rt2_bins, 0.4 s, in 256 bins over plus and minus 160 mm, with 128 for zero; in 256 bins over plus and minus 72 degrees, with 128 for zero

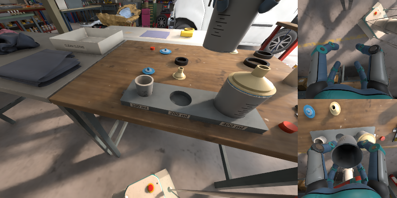R 318 -261 244, 0 0 -100, -100 -9 0, 67, tips 0 -41 123, 39 0 123, 0 39 123, -40 0 123. L 350 380 218, 0 0 -100, 0 -100 0, 58, tips 0 35 123, 35 0 123, 0 -36 123, -36 0 123. Base. Head -21 46. Camera 151 -29 250, 65 -25 -72, -36 -93 0

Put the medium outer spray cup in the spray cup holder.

0 129 167 63 128 128 128 149 128 128 128 128 128 128 128 128 128 128 128 128 128 128 128 128 128 128 138 128 128 128 128 128 128 128 128 128 128 128 128 128 128 128 128 128
